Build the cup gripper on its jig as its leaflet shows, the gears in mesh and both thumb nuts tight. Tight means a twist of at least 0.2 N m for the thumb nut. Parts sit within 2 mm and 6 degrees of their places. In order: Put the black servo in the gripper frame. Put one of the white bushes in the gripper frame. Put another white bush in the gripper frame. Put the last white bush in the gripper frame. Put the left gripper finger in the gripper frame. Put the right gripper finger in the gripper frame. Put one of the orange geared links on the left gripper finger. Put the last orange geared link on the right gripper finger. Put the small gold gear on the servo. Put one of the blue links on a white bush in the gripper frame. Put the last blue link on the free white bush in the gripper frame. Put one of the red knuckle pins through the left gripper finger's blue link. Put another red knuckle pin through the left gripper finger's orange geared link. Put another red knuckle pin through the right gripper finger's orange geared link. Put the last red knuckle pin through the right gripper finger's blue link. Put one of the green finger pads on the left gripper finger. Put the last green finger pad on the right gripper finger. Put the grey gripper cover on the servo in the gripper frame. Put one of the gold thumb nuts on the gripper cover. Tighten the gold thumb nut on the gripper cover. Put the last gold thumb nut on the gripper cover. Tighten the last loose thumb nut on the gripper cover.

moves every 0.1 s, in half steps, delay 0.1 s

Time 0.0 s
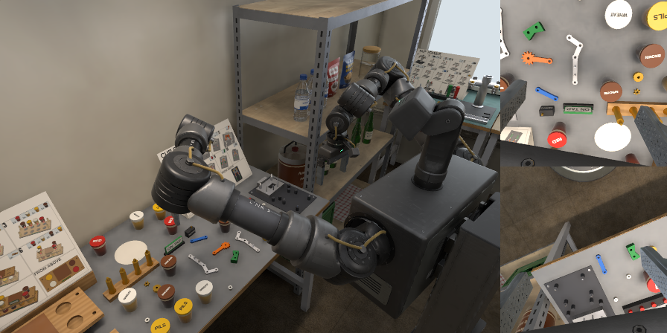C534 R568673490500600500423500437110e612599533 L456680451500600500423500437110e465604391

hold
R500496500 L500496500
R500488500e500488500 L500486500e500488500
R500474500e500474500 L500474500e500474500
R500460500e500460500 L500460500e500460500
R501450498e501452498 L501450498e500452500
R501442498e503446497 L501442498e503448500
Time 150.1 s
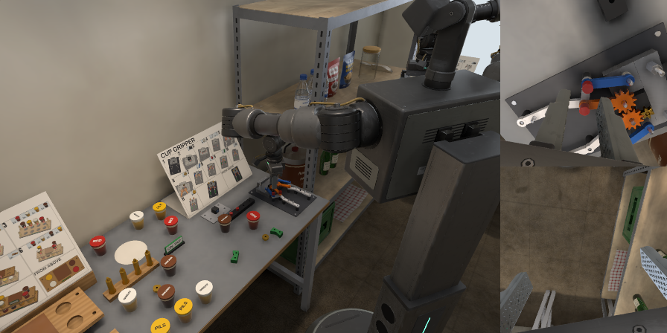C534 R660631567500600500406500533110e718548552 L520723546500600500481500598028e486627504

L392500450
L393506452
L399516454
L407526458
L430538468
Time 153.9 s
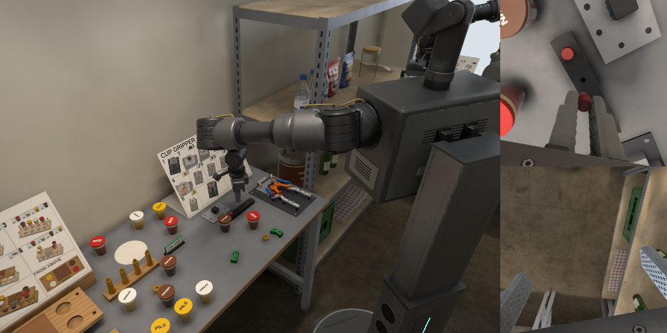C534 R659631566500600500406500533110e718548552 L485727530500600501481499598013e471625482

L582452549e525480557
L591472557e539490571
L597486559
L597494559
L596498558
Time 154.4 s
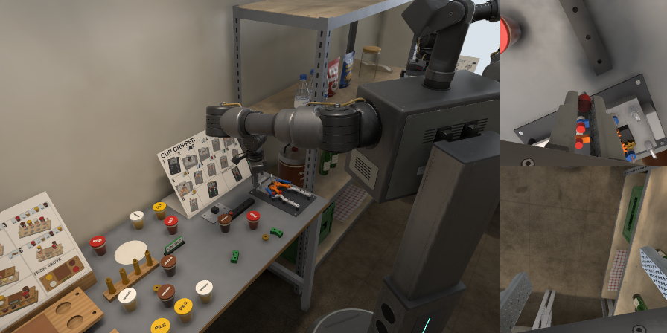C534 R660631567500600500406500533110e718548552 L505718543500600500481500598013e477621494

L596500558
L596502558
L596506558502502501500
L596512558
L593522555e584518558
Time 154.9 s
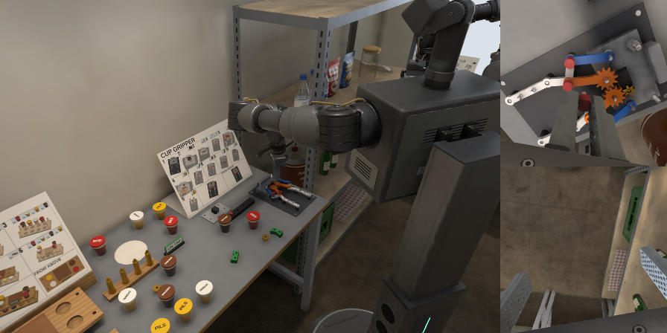C534 R659631567500600500406500533110e718548552 L528719557500600500482500598013e493624512

L575540545e580522549
L550554531
L524556515
L507546504
L498526499
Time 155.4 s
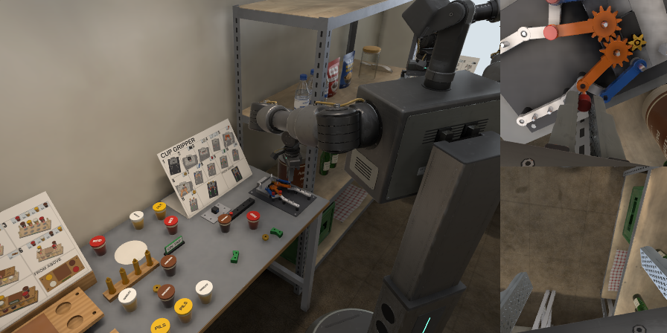C534 R660631567500600500406500533110e718548552 L542729565500600500482500598013e511631522

L498510499
hold
hold
hold
L501502498
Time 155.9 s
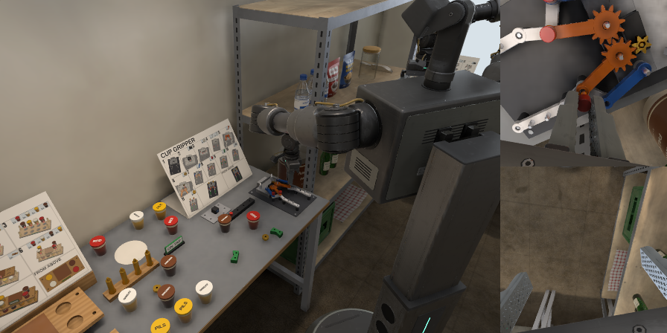C534 R660631567500600500406500533110e718548552 L542732565500600500482499598013e512633522

L500504497
L500506497
L500508500
L500510500
L500512500
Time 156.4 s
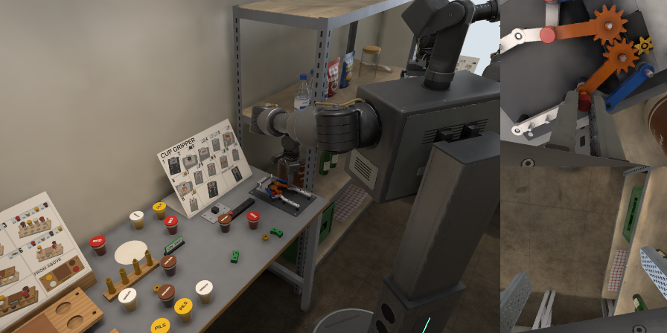C534 R659631567500600500406500533110e718548552 L542733565500600500482500598013e512634521

L500512500
L500512500
L500512500
L500512500
hold
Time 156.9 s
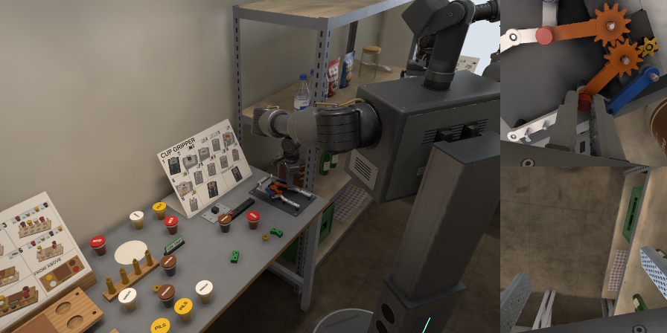C534 R659631567500600500406500533110e718548552 L542736565500600500482500598013e513636521

hold
hold
L498500499500500500514
L498500499500500500506
hold
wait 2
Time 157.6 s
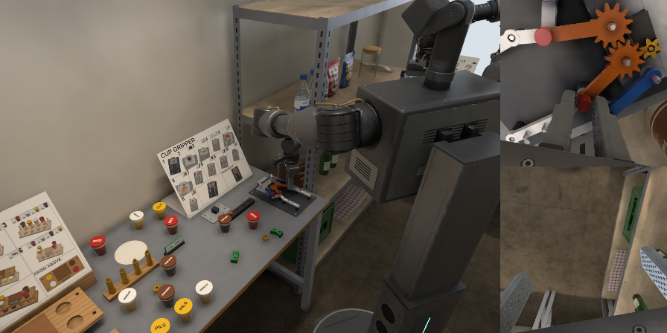C534 R659631567500600500406500533110e718548552 L542737565500600500482500598019e513636521

hold
L500486500
L500464500
L487442491500500500509
L460434473
L431440455
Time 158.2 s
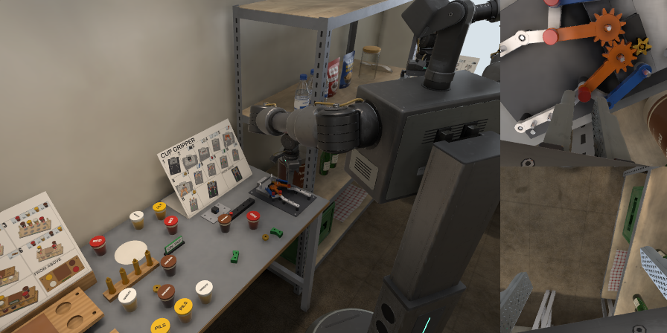C534 R660631567500600500406500533110e718548552 L539727563499600501482499598022e507631520

L411460440
L401480434
L397494433e415480427
L397496433
L399498433
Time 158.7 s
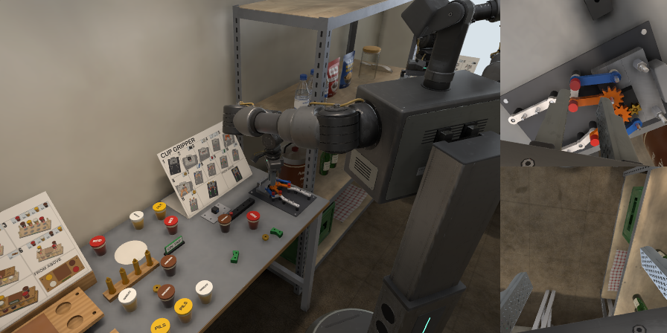C534 R659631567500600500406500533110e718548552 L516722548500600501482499598028e485625504

L399500433
L398502431
L398504434
L398506434
L404516437e461490426
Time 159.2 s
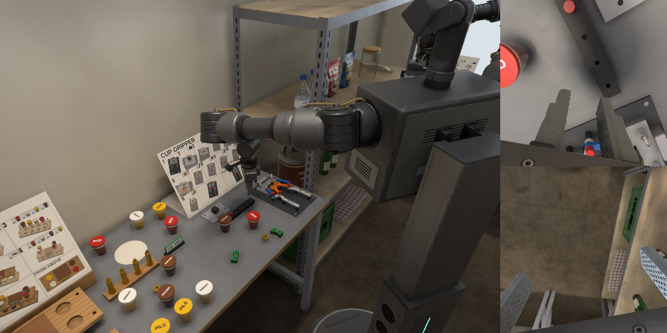C534 R659631566500600500406500533110e718548552 L494722533500600500482500598028e473623487

L416526442e472496438
L435536456e485506460
L462542474
L485536492
hold
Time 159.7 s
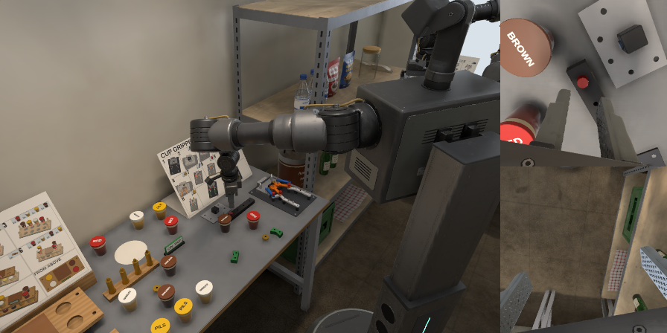C534 R659631566500600500406500533110e718548552 L478731522500600500482500598028e468624475

hold
hold
hold
L501514498
L501530498
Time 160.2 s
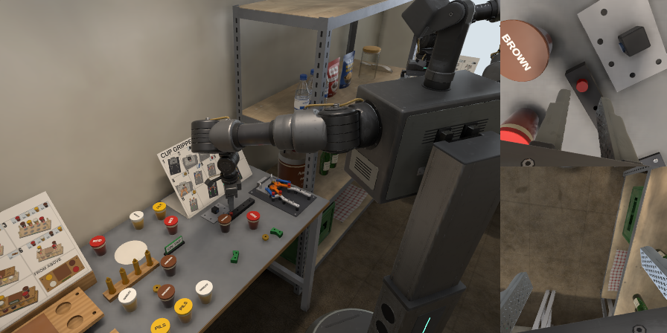C534 R660631566500600500406500533110e718548552 L478731522499600500482500598028e468624475

L504542498
L503542500
L500534500
L500524500
L500514500
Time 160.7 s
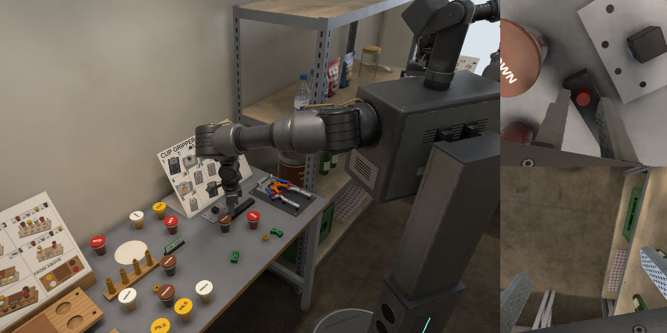C534 R659631567500600500406500533110e718548552 L478740522500600500482500598028e470630477

L501510498
L500506500
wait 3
L500500500500500500479
hold
hold
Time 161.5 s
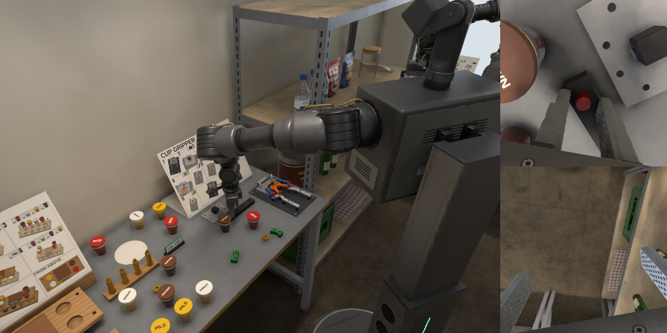C534 R659631567500600500406500533110e718548552 L478742522500600500482500598028e471631477

hold
hold
hold
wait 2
L500476500
L500450500500498500500
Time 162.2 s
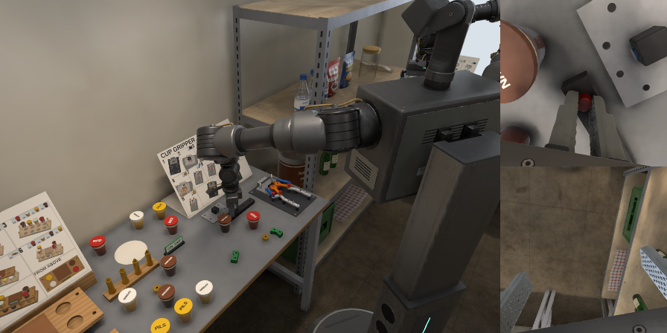C534 R659631567500600500406500533110e718548552 L478742522500600500482500598013e471631477

L502418504500496500500
L509406511500492500500
L529412534498484499500e495454517
L552430556498474499500e513470549
L575456572498466499500e529490570
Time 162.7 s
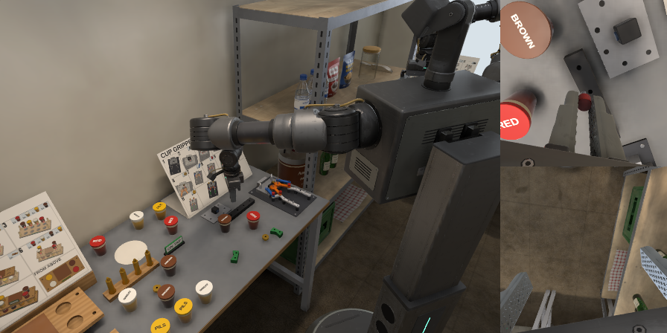C534 R659631566500600500406500533110e718548552 L481723526500600501474499597013e467622475

L590472574500462500500e537502576
L596486563500460500500
L596492558500462500500
L589498557500462500500
L576500559500468500500
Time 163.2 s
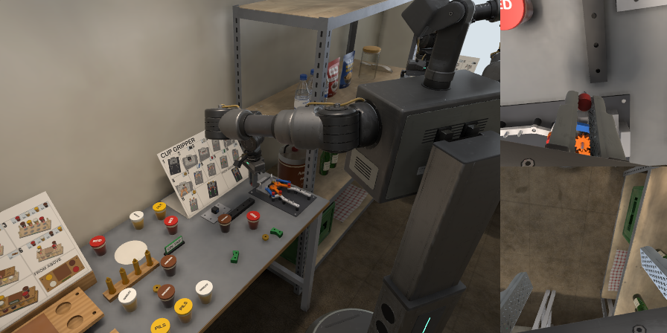C534 R660631567500600500406500533110e718548552 L505718544500600500443500582013e479623496

L572504569500474500500
L579508577500480500500
L586512578500484500500
L591514572500484500500
L596516566500486500500e594512569
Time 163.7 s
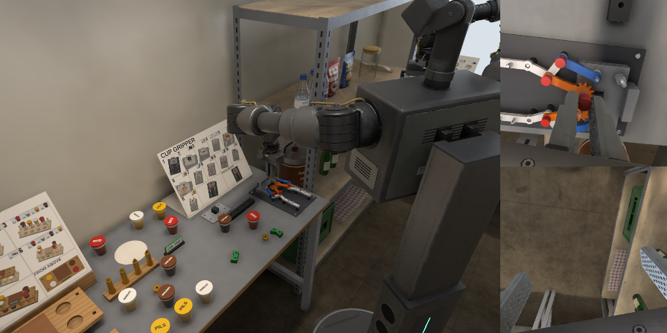C534 R659631567500600500406500533110e718548552 L522719560500600500430500571013e492626510

L593520561502486501500
L583532551502490501500
L566544540502492501500
L538548523
L513542509501498498500
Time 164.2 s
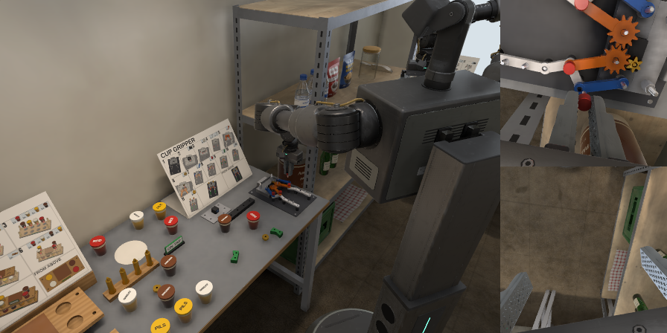C534 R660631567500600500406500533110e718548552 L542727573499600500423500564013e515631524

L500528500
hold
hold
hold
hold
